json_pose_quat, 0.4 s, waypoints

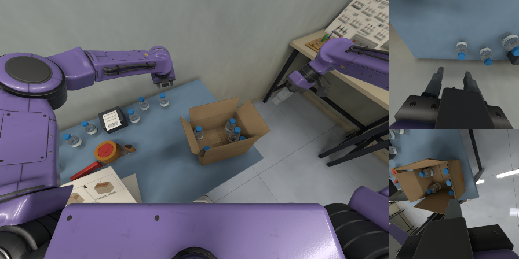R 520 -335 293, -13 46 -88, 24 -85 -47, 0. L 674 146 241, 42 12 -90, -27 96 0, 49. Base. Head 0 60. Camera 117 0 758, 50 0 -87, 0 -100 0
{"right": {"position": [0.520, -0.335, 0.293], "rotation": [0.243, -0.960, -0.134, 0.034], "gripper": 0.000}, "left": {"position": [0.674, 0.146, 0.241], "rotation": [0.219, -0.135, 0.966, 0.029], "gripper": 0.049}, "base": [0.000, 0.000, 0.000], "head": [0.000, 1.050]}

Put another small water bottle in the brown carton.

{"left": {"position": [0.719, 0.189, 0.151], "rotation": [0.224, -0.134, 0.965, 0.030]}}
